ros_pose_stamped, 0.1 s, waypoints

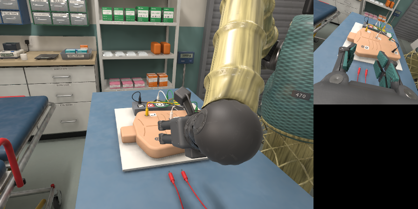R 765 -142 180, -46 -73 -50, -85 53 0, 60. Base. Camera 1105 125 435, -65 -65 -40, -72 70 3
pose: {position: {x: 0.7650, y: -0.1421, z: 0.1797}, orientation: {x: 0.420, y: -0.759, z: 0.240, w: 0.436}}
gripper: {position: 0.0597}
base: {forward: 0.0000, left: 0.0000, turn_left: 0.000}

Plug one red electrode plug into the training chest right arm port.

pose: {position: {x: 0.7753, y: -0.1282, z: 0.1067}, orientation: {x: 0.399, y: -0.721, z: 0.271, w: 0.497}}
gripper: {position: 0.0415}
base: {forward: -0.0002, left: 0.0000, turn_left: 0.001}
